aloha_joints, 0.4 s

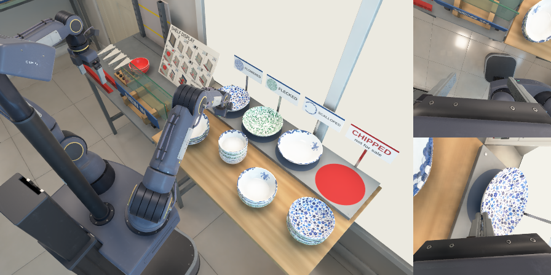R joints -18 62 -18 72 0 17 -97, 700 -87 74, 53 14 -84, 81 22 55, 4. L joints -5 -8 -3 96 -20 92 2, 330 308 383, 0 0 -100, 0 -100 0, 110. Torso joints 531. Base. Camera -150 -604 1084, 50 38 -78, 56 -83 -5
[-0.094, -0.132, -0.044, 1.683, -0.355, 1.607, 0.040, 1.00, -0.317, 1.088, -0.321, 1.254, 0.000, 0.299, -1.697, 0.03, 0.531, 0.000, 0.000, 0.000]

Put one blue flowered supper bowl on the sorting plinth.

[-0.094, -0.133, -0.044, 1.683, -0.355, 1.607, 0.040, 1.00, -0.306, 1.084, -0.309, 1.282, -0.002, 0.248, -1.705, 0.17, 0.531, 0.000, 0.000, 0.001]
